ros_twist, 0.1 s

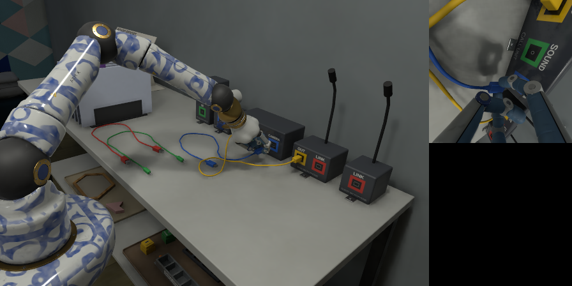R 717 -19 47, 65 -10 -76, 72 -26 65, 22, tips 0 28 102, 13 -3 143, -15 2 144. Base. Camera -18 -616 513, 60 67 -44, 75 -65 4

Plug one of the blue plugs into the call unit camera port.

twist: {linear: {x: -0.014, y: 0.020, z: -0.027}, angular: {x: 0.07, y: 0.11, z: -0.91}}
gripper: {position: 0.007}
thumb: {thumb_x: 0.000, thumb_y: 0.000, thumb_z: 0.000}
index: {index_x: 0.000, index_y: 0.000, index_z: 0.000}
middle: {middle_x: 0.000, middle_y: 0.000, middle_z: 0.000}
cmd_vel: {linear: {x: 0.000, y: 0.000}, angular: {z: 0.00}}
